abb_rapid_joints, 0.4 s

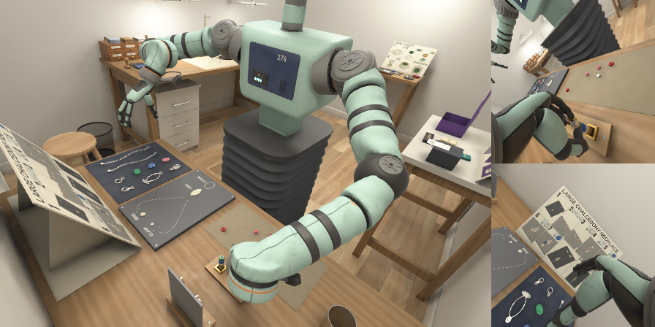R joints 43 66 -37 137 80 -107 103, 413 -216 219, 0 0 -100, 100 0 0, 81, tips 13 -10 103, 18 89 104, 3 90 105. L joints 54 51 -59 62 143 -102 -77, 470 282 54, 0 1 -100, 52 85 1, 11, tips 15 -23 90, 15 -56 92, 6 -37 61. Torso joints 302. Base. Camera 727 472 582, -63 -52 -57, -69 72 10
T_ROB_R: MoveAbsJ [42.7,66.5,-37.1,136.6,79.6,-107.5,102.7], vmax, fine, tool0;
T_ROB_R: g_MoveTo 80.6;
T_ROB_R: Set_thumb [12.7,-10.3,103.3];
T_ROB_R: Set_index [17.8,89.0,104.3];
T_ROB_R: Set_middle [3.4,89.6,105.3];
T_ROB_L: MoveAbsJ [54.2,51.1,-59.1,62.0,142.8,-101.9,-77.0], vmax, fine, tool0;
T_ROB_L: g_MoveTo 10.8;
T_ROB_L: Set_thumb [14.7,-22.7,90.0];
T_ROB_L: Set_index [14.7,-55.8,91.7];
T_ROB_L: Set_middle [5.7,-36.5,61.2];
Set_torso [302.2];
Set_base [0.0,0.0,0.0];

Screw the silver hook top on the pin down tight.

T_ROB_R: MoveAbsJ [42.7,66.5,-37.1,136.5,79.6,-107.5,102.6], vmax, fine, tool0;
T_ROB_R: Set_thumb [12.6,-10.3,103.3];
T_ROB_L: MoveAbsJ [43.3,65.5,-57.4,86.1,122.1,-54.9,-45.0], vmax, fine, tool0;
T_ROB_L: g_MoveTo 11.1;
T_ROB_L: Set_thumb [14.7,-22.8,90.0];
T_ROB_L: Set_index [14.7,-55.9,91.7];
T_ROB_L: Set_middle [5.7,-36.7,61.5];
